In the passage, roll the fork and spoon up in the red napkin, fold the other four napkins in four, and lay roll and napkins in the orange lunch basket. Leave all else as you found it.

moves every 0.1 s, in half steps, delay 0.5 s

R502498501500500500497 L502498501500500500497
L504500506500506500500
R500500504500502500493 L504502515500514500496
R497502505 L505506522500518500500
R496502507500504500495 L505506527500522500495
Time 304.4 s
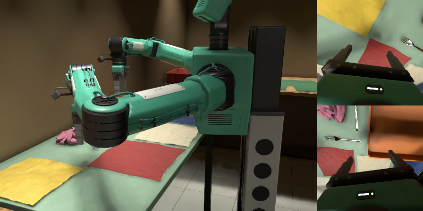C515 R456580595501600501511499599110e492535679 L438598499501600500511500599110e472555414

R498502508 L503508530500524500500
R497502510500504500495 L505508531499526502496
R496502509499504502500 L506508534499528502500
R496502509499504502495 L506508534500530500494
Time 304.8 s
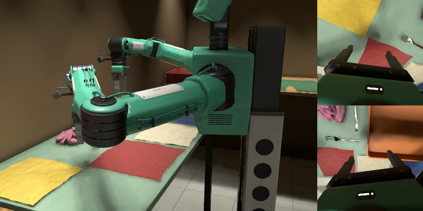C515 R456580595501600501512499599103e492536679 L438599501501600500518500598103e471555415

R497502510500504500500 L505510536500532500500
R496502509500506500494 L506510538502532501495
R496502509500506500500 L505510540502532501500
R496502509500504500494 L505510540500534500494
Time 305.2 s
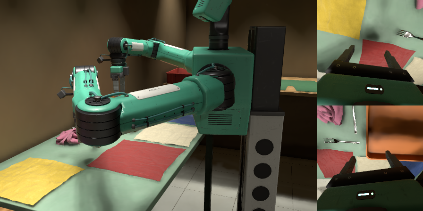C515 R455581597501600501514499599093e493536680 L439601508500600500536500593094e467556420

R496502509500504500500 L506510541500536500500
R495502511500506500495 L506510541500536500494e480498532
R495502511 L506512541500536500500e479498539
R495502511500504500494 L506510541500536500494e481506535
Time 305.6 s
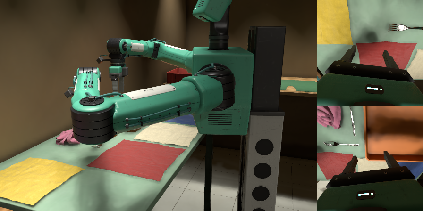C515 R453582599500600500518500598082e494537681 L440603516500600500557500582083e463558426

R495504511500506500500 L506512541500536500500
R495502511500506500494 L506510543502536501495
R496502509501506503500 L506510543502536501500
R496502509501504503494 L505512540499536502494
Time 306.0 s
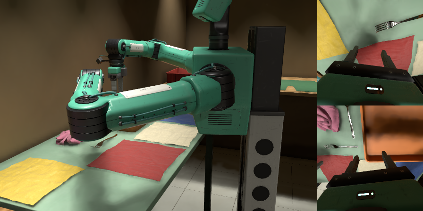C515 R452582601501600500522500598071e495538682 L441606524501600500577500564071e458559433

R496502509500504500500 L506512538499534502500
R496502509500506500495 L505510540500534500495
R496502509500506500500 L506510538500534500500
R496502509500504500495 L506510537500532500495
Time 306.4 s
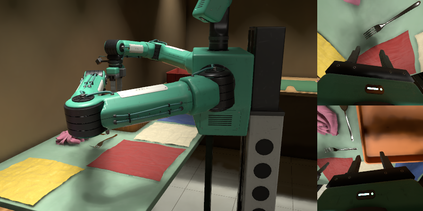C515 R450583604501600500525500597059e496539683 L441608534501600500591499541060e454560442

R496502509500504500500 L506510534502530501500
R496502507500504500496 L506508534502530501496
R495500506500504500500 L504508533500530500500
R495500506500504500496 L505508531500528500497
